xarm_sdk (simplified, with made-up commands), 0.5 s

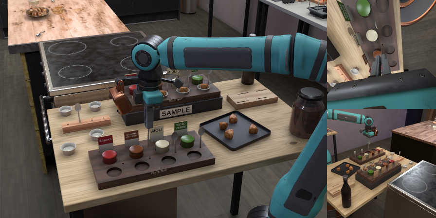R 335 271 963, 1 3 -100, -99 10 0, 4. Camera -599 651 1587, 79 -36 -50, -42 -91 0
arm.set_servo_cartesian([335.0, 270.6, 962.7, -179.8, 2.0, -95.8])
arm.set_gripper_position(32)

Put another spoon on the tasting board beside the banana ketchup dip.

arm.set_servo_cartesian([331.6, 269.6, 943.9, -180.0, 2.0, -95.9])
arm.set_gripper_position(39)
